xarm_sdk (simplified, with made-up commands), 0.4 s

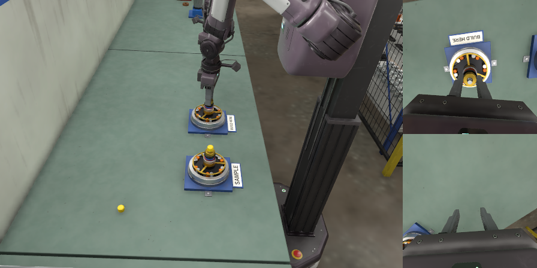R 367 -342 122, 0 0 -100, -57 -82 0, 47. L 357 -25 107, -1 0 -100, 19 98 0, 29. Base. Camera 377 1003 762, 0 -78 -62, -100 -4 5
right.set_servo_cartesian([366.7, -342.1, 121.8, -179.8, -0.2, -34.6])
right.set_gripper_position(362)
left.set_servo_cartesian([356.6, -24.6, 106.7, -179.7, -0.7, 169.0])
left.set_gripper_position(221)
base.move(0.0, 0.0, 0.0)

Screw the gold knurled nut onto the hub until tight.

right.set_servo_cartesian([366.6, -342.2, 121.7, -179.8, -0.2, -34.6])
left.set_servo_cartesian([356.8, -25.0, 107.1, -179.8, -0.7, 169.0])
left.set_gripper_position(337)
base.move(0.1, 0.1, 0.0)
